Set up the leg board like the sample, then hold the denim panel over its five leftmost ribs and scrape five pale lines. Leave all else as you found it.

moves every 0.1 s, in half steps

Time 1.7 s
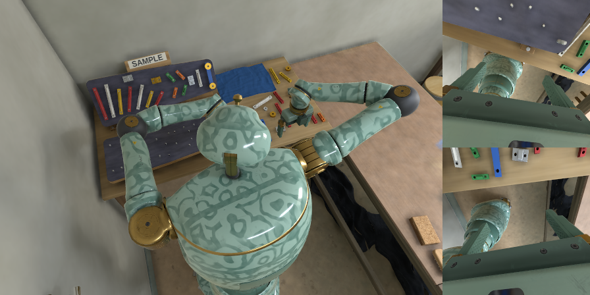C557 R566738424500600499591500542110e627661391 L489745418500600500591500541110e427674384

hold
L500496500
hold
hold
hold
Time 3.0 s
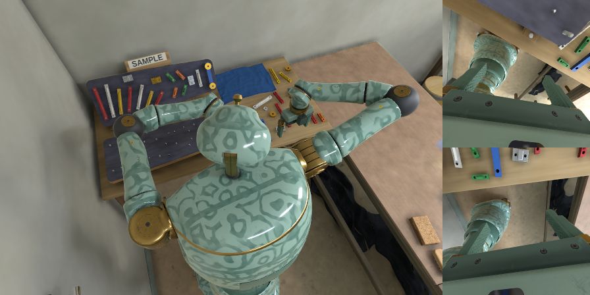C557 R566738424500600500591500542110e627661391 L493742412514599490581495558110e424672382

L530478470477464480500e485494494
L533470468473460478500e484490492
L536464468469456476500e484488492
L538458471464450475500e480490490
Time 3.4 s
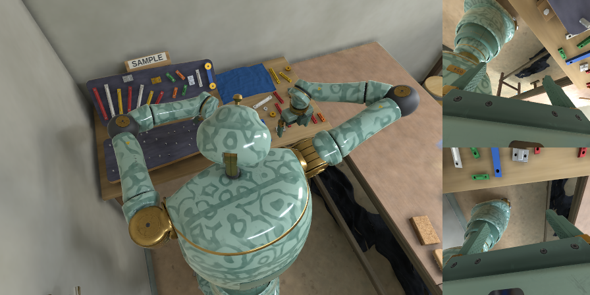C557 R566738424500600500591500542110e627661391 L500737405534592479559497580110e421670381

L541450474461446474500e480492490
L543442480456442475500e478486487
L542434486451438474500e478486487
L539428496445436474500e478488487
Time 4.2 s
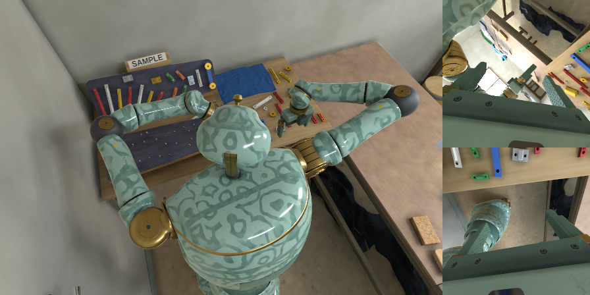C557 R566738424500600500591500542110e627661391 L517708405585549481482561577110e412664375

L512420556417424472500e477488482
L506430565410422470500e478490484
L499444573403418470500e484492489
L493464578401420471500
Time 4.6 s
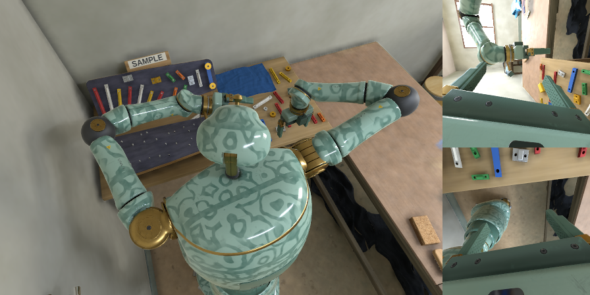C557 R566738424500600500591500542110e627661391 L518693419596527512472596507110e408661371

L486484575404422472500
L479504566408424474500
L474520555411426474500
Re498500501 L470532543415426476500e504498502
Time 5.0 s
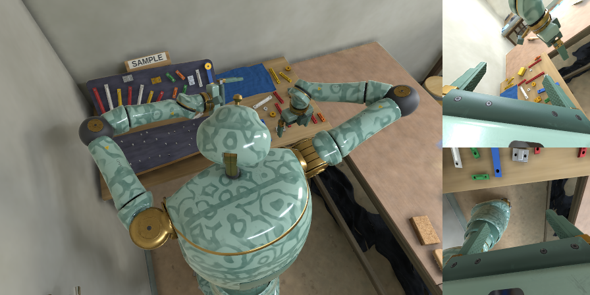C557 R566738424500600500591500542110e627661391 L514693433584528546509577437110e408660371

L464544532419426475500e507496502
L458548521425426476500e507496502
L452554509430426480500e511496504
L448556497437428482500e507494502
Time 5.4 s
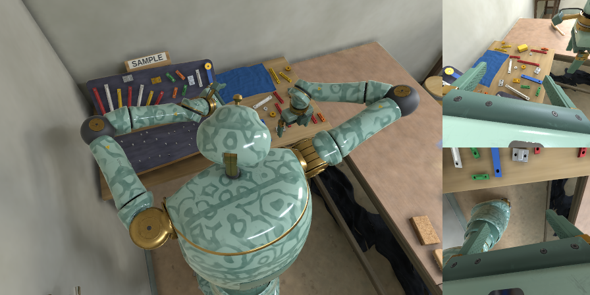C557 R566738424500600500591500542110e627660391 L505703438559548565559529425110e409660371

L446554488442428483500e507496502
L444550479448430487500e510492503
L443548470456432491500e511496504
L444540465461436494500e510494503
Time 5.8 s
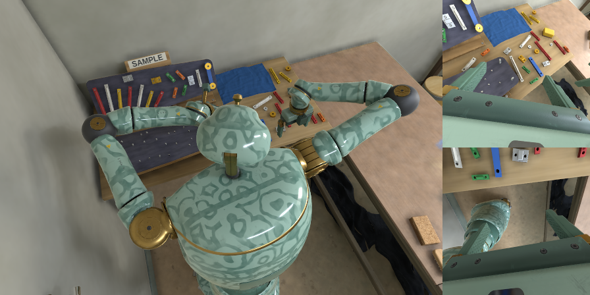C557 R566738424500600500591500542110e627660391 L492714434531568566592497460110e410659372

L447538460468440497500e508498504
L448530461473444500500e508498504
L450524460477448502500e510494503
L454516462482452503500e510494503
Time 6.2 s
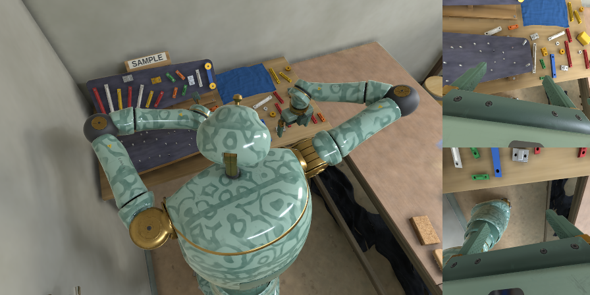C557 R566738424500600500591500542110e627660391 L481721426506581558600491503110e411659372

L458512464486458505500e507496502
L462508466489464506500e507498502
L467506470492468506500e507498502
L474502475495472506500e505500504
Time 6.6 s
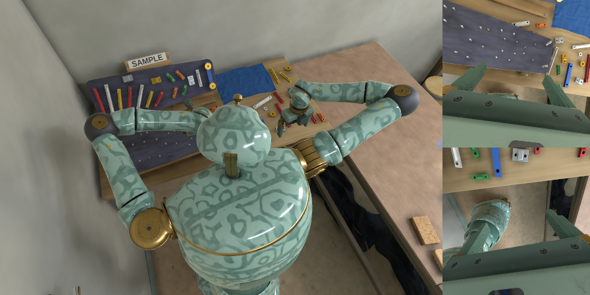C557 R566738424500600500591500542110e627661391 L474723419489585551596495529110e412658373

L477500480496478505500e507498502
L481498482498482504500e506496501
L486500485498486504500e504500502
L490500490498492504500e504500502
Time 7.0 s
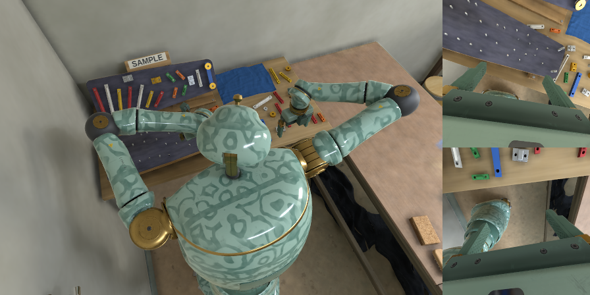C557 R566738424500600500591500542110e627660391 L469723414478586546590499545110e413658373

L495498496500496503500
hold
L499500498
hold
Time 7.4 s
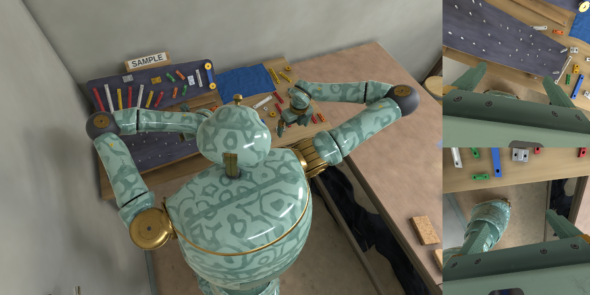C557 R566738424500600500591500542110e627660391 L468723414476586546589500546110e413658373

hold
hold
R499498498500502503500
R490500497499504506500
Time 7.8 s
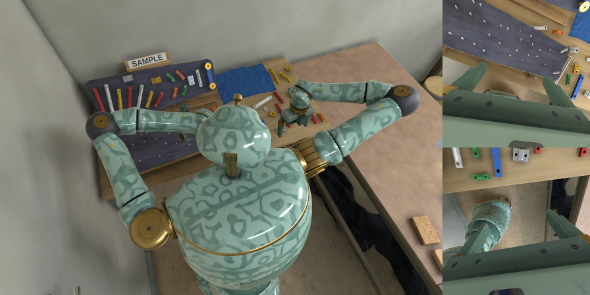C557 R566738424499600499591501541110e627660391 L468723414476586546589500546110e413658373

R481500494497508510500
R473498490494514515500e502506499
R463496488491520522500e502504496
R452494486488526527500e505508496
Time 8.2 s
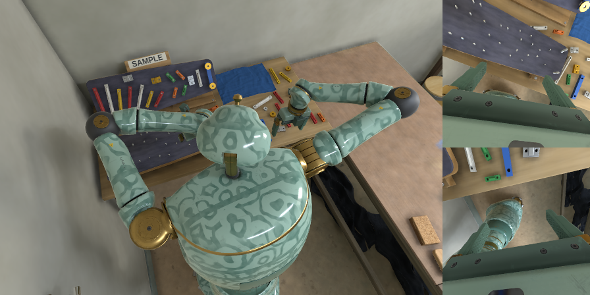C557 R559737422486599495594515529110e627662391 L468723414476586546589500546110e413658373

R442488486486532531500e506514498
R433482487482536536500e506516498
R426474491478542541500e508518497
R419464495472548546500e508520497
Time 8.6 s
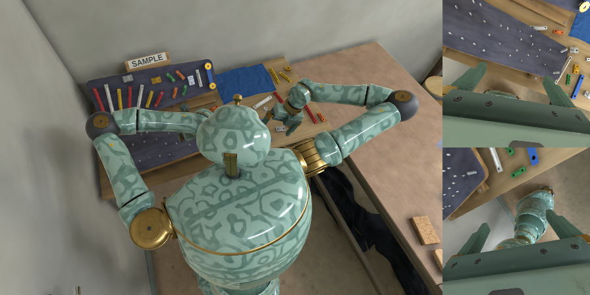C557 R544733420457590490590543497110e629666391 L468723414476586546589500546110e413658373

R414452499466552548500e507522500
R413442507458556551500
R416428518454562555500
R422418529445566556500
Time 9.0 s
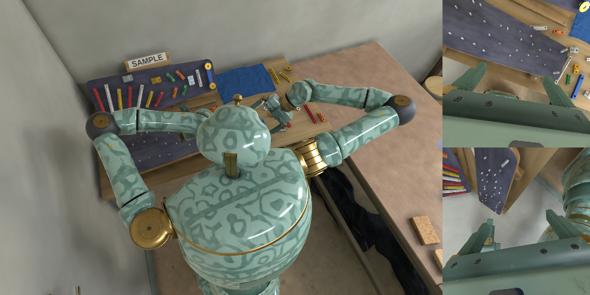C557 R528722422427568490564561453110e630671391 L468723414476586546589500546110e413658373

R430410543436566558500
R441406559429568558500
R457408572421568559500
R472414583415568561500
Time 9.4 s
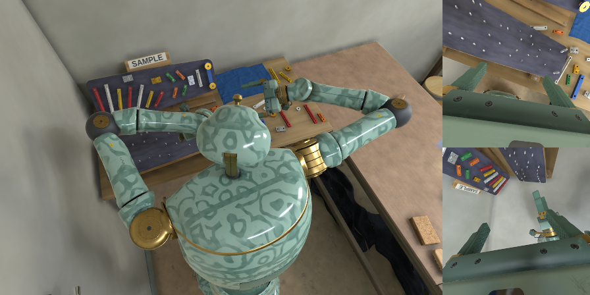C557 R515701436404527512497531405110e630676392 L468723414476586546589500546110e413658373

R488426594410566560500
R503444600404564559500
R515466604400562560500
R524490602396562558500
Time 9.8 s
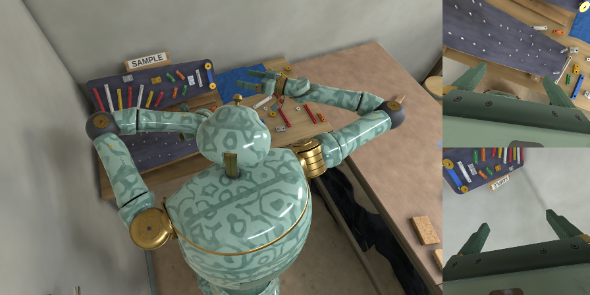C557 R517692457411507546457453423110e629682395 L468723414476586546589500546110e413658373

R531514594396560555500
R534538582397558552500
R535558564398558547500
R532576543398556541500e483516528
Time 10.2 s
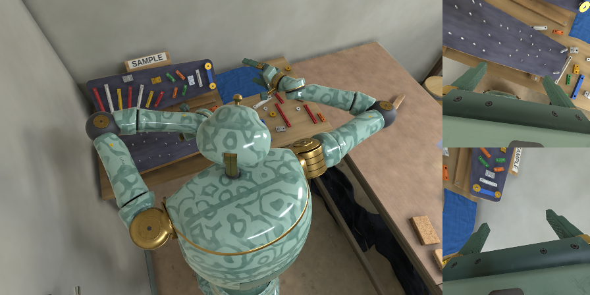C557 R524702472433523570467406499110e626687400 L468723414476586546589500546110e413658373

R531586522402556536500e483504528
R527590502409554528500
R525592484413552520500
R522588466417550512500
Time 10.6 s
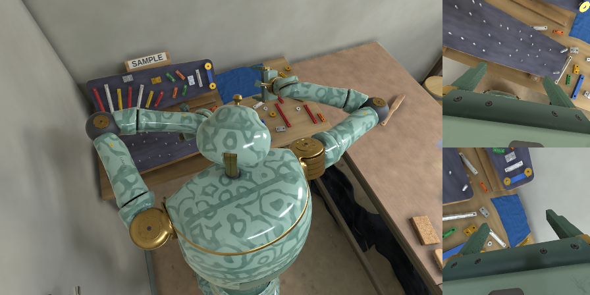C557 R529719473450554568495420560110e623689406 L468723414476586546589500546110e413658373

R522576453422548506500e484500525
R523566443428544501500e482492523
R522556439436540495500e480496523
R522546436443536490500e481496522
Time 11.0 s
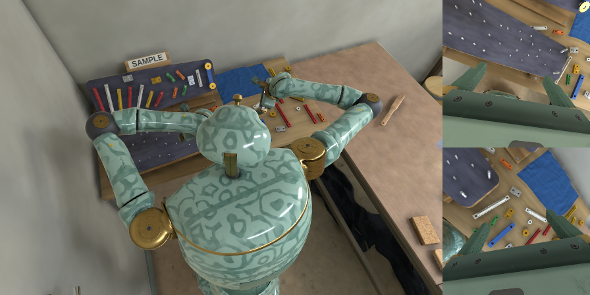C557 R534734459471586541525465590110e619689410 L468723414476586546589500546110e413658373

R522534436450532487500e484494519
R522524439456528485500e486494518
R519516446461524484500e482494519
R518508451468520484500e486492515
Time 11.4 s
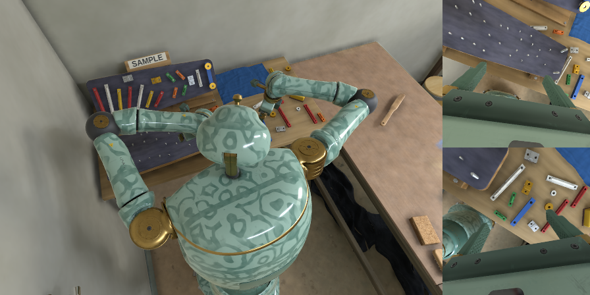C557 R539739447486598517541490591110e616687414 L468723414476586546589500546110e413658373

R518504457474516485500
R517502462479514486500
R516500471483512488500
R510498477487508490500
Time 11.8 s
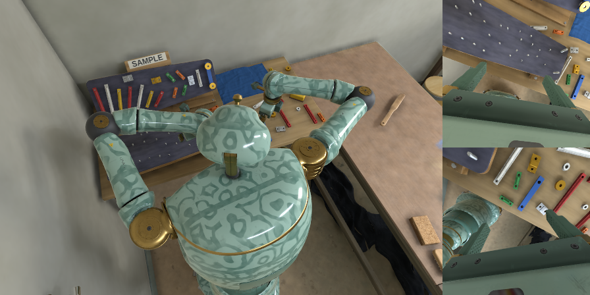C557 R542739440497600504550498587110e613686416 L468723414476586546589500546110e413658373

R508498484490504493500
R504496489494504495500
R504498495
hold
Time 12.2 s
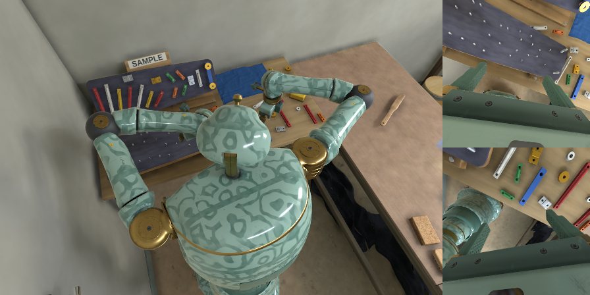C557 R543739438500600500552500586110e613685417 L468723414476586546589500546110e413658373

hold
L498500501499500498460
L490500513493506498460
L478500527485512496460
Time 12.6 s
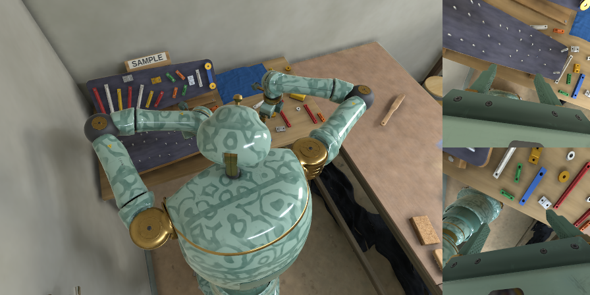C557 R543739438500600500551500586110e613685417 L466723416478588543590501543064e411659373

L466502541478516494461
L457504550474520492500
L452502553473522490500
L452502553471522492500
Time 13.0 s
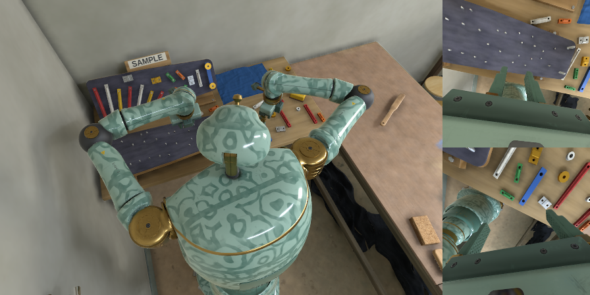C557 R543739438500600500551500586110e613685417 L457724427489596527595503530035e404668371

L453502550471522492500
L454504549471522492500
L461508542471522492500
L468518534474522492500
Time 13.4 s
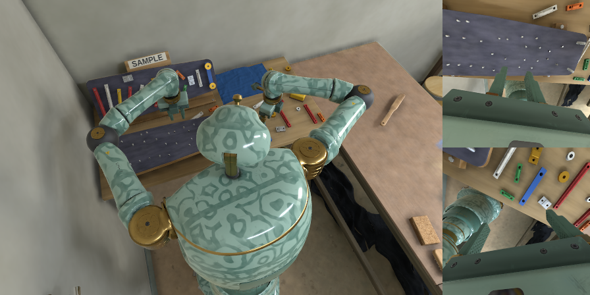C557 R543739438500600500551500586110e613685417 L448726436499600506599501513035e406674374

L473538530484514495500
L476560528493506498500
L485576516498502501500
L494582505
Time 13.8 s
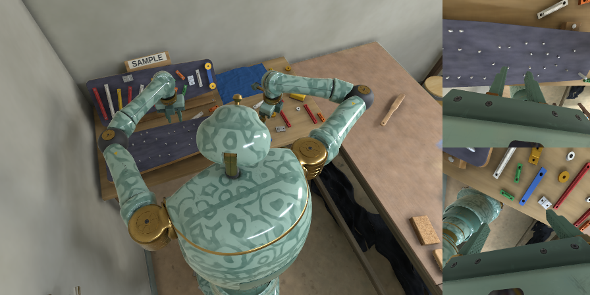C557 R543739438500600500551500586110e613685417 L444739441500600499600500508035e410683377

L500572500
L502554499
L502530499
hold
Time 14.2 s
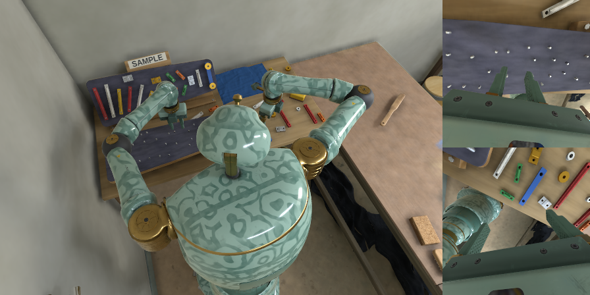C557 R543739438500600500551500586110e613685417 L444749441500600500600500508035e410690377

hold
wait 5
L499498498
hold
hold
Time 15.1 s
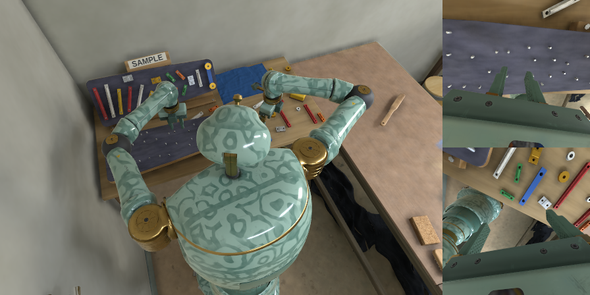C557 R543739438500600500551500586110e613685417 L444749441500600500600500508035e410690377

hold
B501499497
B503494489
B506488477
B509482464
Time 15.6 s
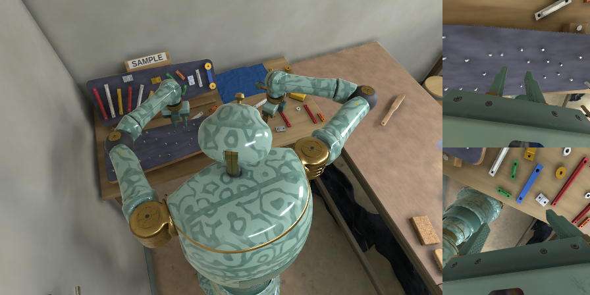C557 R546739438500600500553500585110e617685416 L447749444500600500600500506035e414690382

B511476453
L503498500 B514471443
B515467435
B517464429
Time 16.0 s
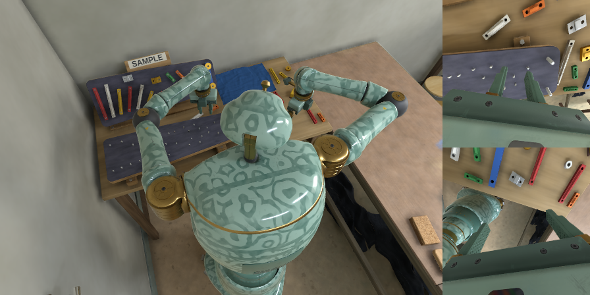C557 R577739441500600500567500574110e641685407 L480749464500600500599500489035e435690407

B517461425
B518460423
B518460423
B517461424
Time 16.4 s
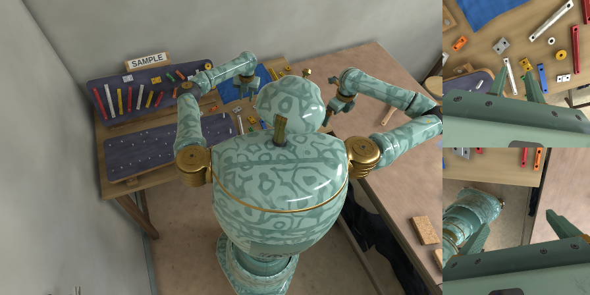C557 R616739437500600500582500557110e671685389 L527749481500600500594500467035e470690436

B516464428
B515467435
B514471443
B512476453
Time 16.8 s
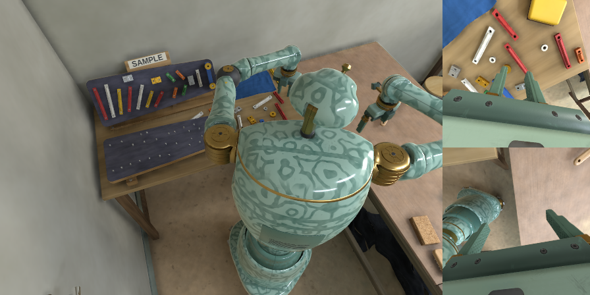C557 R649739426500600500592500540110e693685368 L570749486500600500586500449035e505690453

B509482464
B506487476
B503494488
hold
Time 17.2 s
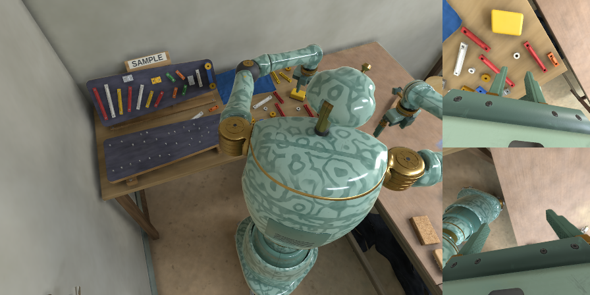C557 R661739419500600500595500532110e700685358 L588749486499600500581500442035e520690458

hold
hold
hold
L502518499
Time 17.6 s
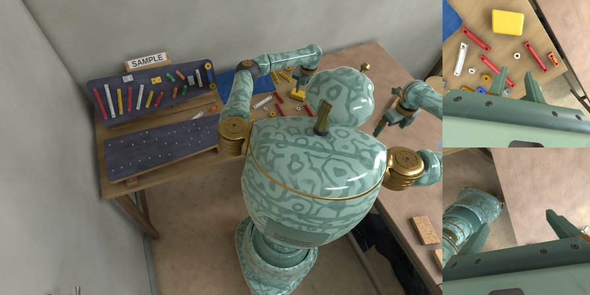C557 R661739419500600500595500532110e700685358 L587749486500600500582500442035e520690459

L502540499
L502552499
L503554500
L503552500
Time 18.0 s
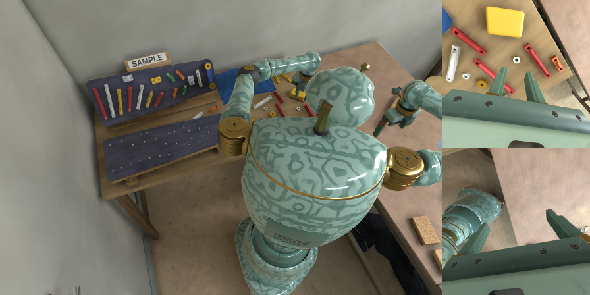C557 R661739419500600500595500532110e700685358 L587759486500600500582500442035e521696458

L502550499
L500546497
L502542499
L500540500
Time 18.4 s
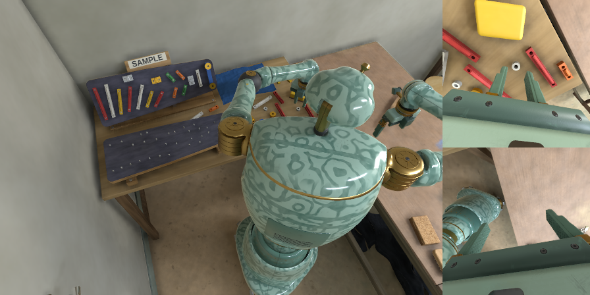C557 R661739419500600500595500532110e700685358 L588769486500600500581500442035e523702456

L499540498
L499538498
L500532500
L500518500
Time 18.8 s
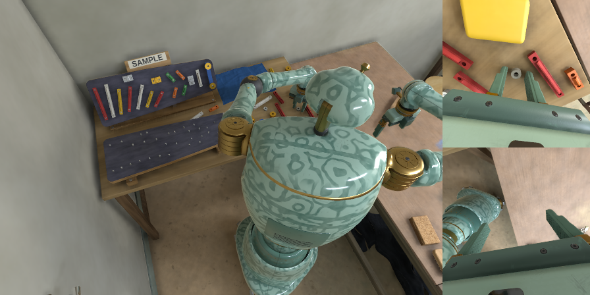C557 R661739419500600500595500532110e700685358 L588777486500600500581500442035e525707455

hold
hold
L499498498500500500465
hold
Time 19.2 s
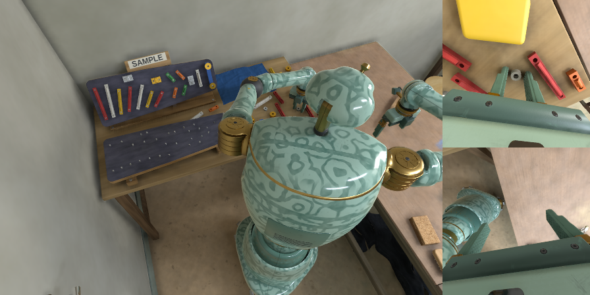C557 R661739419500600500595500532110e700685358 L588778486500600500581500442032e525707454

hold
hold
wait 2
L500472500
L500442500
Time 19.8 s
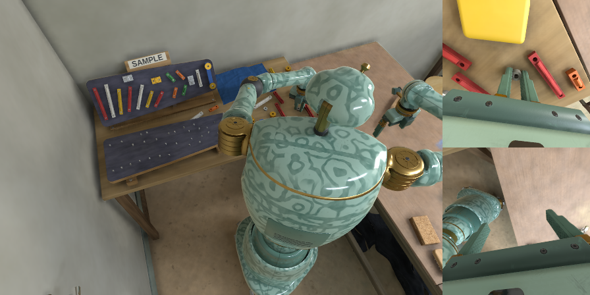C557 R661739419500600500595500532110e700685358 L588776486500600500581500442017e524706455

L500420500
L499410498
L488408497
L476416495500502500500
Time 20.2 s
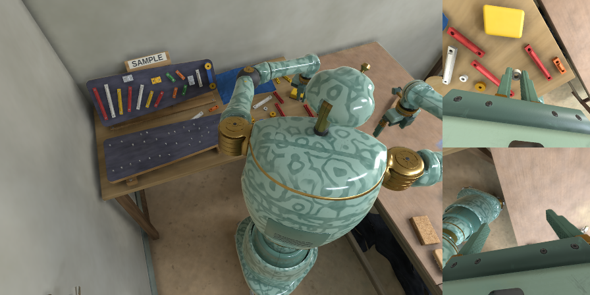C557 R661739419500600500595500532110e700685358 L587758486500600500581500442017e520696458

L458436491500512500500
L440460487500522500500
L417480482498530501500
L399494478498536501500
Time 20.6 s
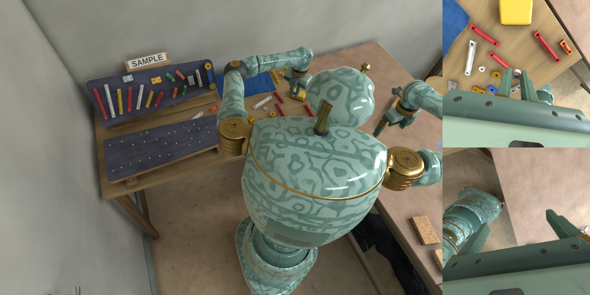C557 R661739419500600500595500532110e700685358 L577749484501600501575500433017e506691460

L389500475498538501500
L386502475498536501500
L386500475498536501500
L385500476498538501500
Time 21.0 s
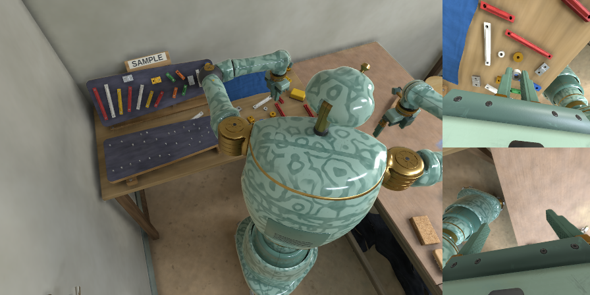C557 R661739419500600500595500532110e700685358 L551748478501600501551500414017e482692456

L385502476498538501500
L386502475498536501500
L386502475500536503500
L386502475500536503500
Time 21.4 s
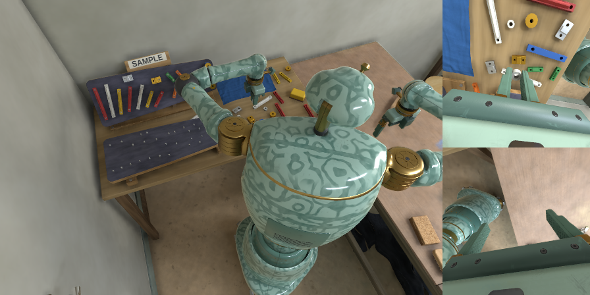C557 R661739419500600500595500532110e700685358 L527748473500600501527501404017e460693445

L386500475500536500500
L388500477500538500500
L396502478498536501500
L411506481498534501500
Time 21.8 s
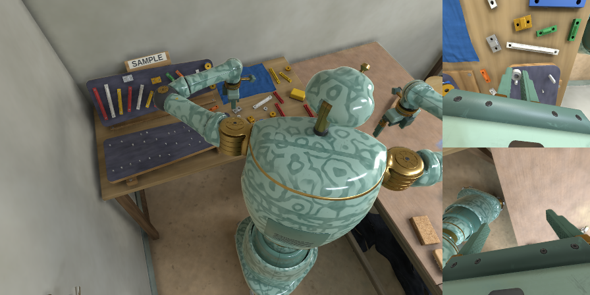C557 R660739419500600500595500532110e700685358 L504748468501600500500500400017e443691428

L439520488498522501500
L464532492
L485524496501500502500
hold
